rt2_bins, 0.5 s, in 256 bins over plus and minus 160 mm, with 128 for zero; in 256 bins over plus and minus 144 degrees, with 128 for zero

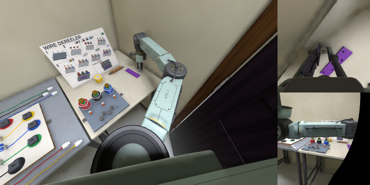R 864 -129 800, 0 0 -100, -96 28 0, 22. Base. Head -10 54. Camera 228 -12 1337, 58 -10 -81, -17 -99 0

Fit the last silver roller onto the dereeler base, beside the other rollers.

0 125 129 145 128 128 128 228 128 128 128 128 128
